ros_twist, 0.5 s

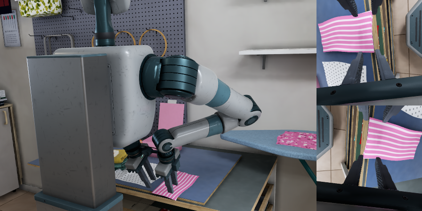R 339 -69 72, 42 10 -90, 91 -2 42, 32. L 341 40 72, 42 -11 -90, -91 -2 -42, 32. Base. Camera -723 -638 657, 85 50 -20, 50 -87 -4

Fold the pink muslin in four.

right_twist: {linear: {x: 0.006, y: 0.001, z: -0.026}, angular: {x: -0.01, y: -0.01, z: 0.00}}
right_gripper: {position: 0.035}
left_twist: {linear: {x: 0.006, y: -0.004, z: -0.026}, angular: {x: 0.00, y: 0.00, z: 0.00}}
left_gripper: {position: 0.032}
cmd_vel: {linear: {x: 0.000, y: 0.000}, angular: {z: 0.000}}
